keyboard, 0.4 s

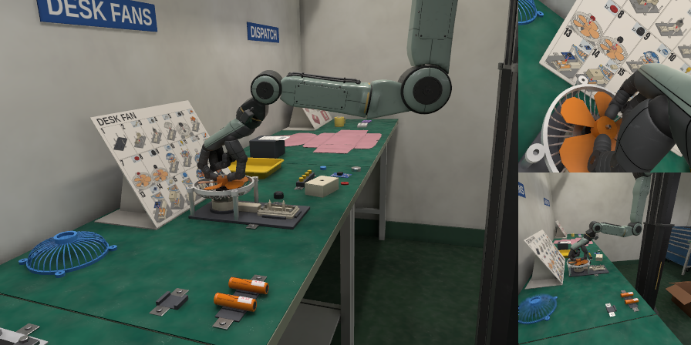R -105 275 986, -1 100 -2, -92 0 40, 12, tips 22 34 128, 23 78 130, 8 53 78, -13 50 70. Base. Camera 1156, -1 25 97, 100 6 0

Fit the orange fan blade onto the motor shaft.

> f4 x3
